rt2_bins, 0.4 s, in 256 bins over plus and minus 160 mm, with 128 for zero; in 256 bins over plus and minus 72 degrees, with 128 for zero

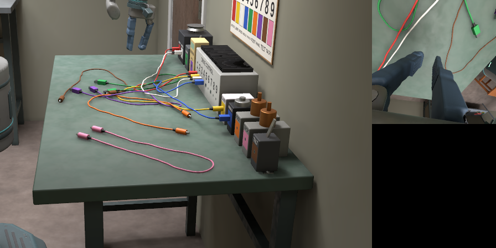R 579 -40 97, -13 3 -99, -98 12 13, 25. Base. Camera -40 -1741 520, 41 84 -36, 90 -43 4

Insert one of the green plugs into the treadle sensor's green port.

0 84 100 128 127 127 183 185 128 128 128
